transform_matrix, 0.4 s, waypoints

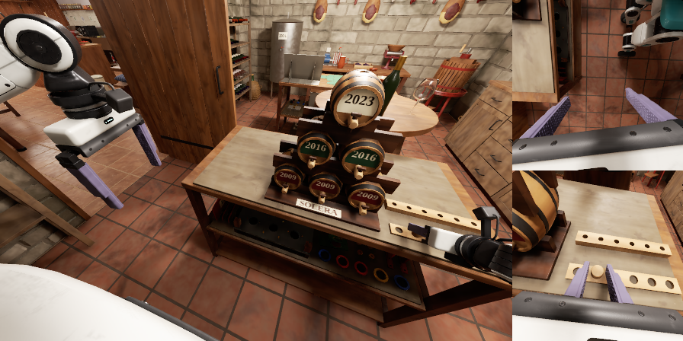R 588 -370 50, 71 -1 -71, -1 -100 0, 38. L 320 389 268, 0 0 -100, -98 -17 0, 128. Base. Head 20 42. Camera 149 29 554, 70 25 -67, 34 -94 0
right matrix: 0.708 -0.008 0.707 0.588 -0.004 -1.000 -0.007 -0.370 0.707 0.002 -0.708 0.050; gripper: 0.038
left matrix: 0.173 -0.985 0.005 0.320 -0.985 -0.173 -0.001 0.389 0.002 -0.005 -1.000 0.268; gripper: 0.128
base: 0.000 0.000 0.000
head: 0.349 0.734

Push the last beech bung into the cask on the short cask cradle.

right matrix: 0.707 -0.008 0.707 0.588 -0.005 -1.000 -0.007 -0.370 0.707 0.002 -0.707 0.046; gripper: 0.000
